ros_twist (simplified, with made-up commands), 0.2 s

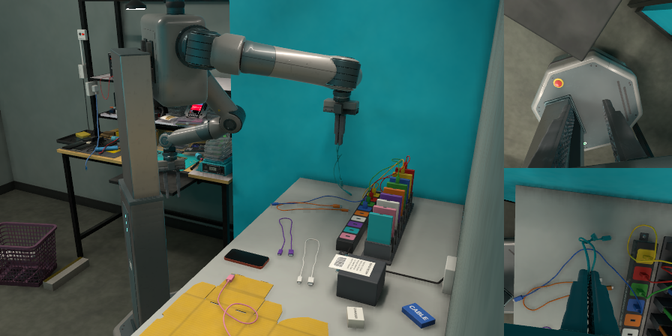R 647 -162 1062, 0 0 -100, 62 -79 0, 3. L 85 328 736, -4 -23 -97, 99 -16 0, 40. Base. Camera -393 -1644 1605, 38 86 -35, 91 -41 0

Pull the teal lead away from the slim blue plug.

right_twist: {linear: {x: -0.086, y: 0.085, z: -0.112}, angular: {x: 0.00, y: 0.02, z: -0.22}}
right_gripper: {position: 0.005}
left_twist: {linear: {x: 0.000, y: 0.000, z: 0.000}, angular: {x: 0.00, y: 0.00, z: 0.00}}
left_gripper: {position: 0.040}
cmd_vel: {linear: {x: 0.000, y: 0.000}, angular: {z: 0.00}}
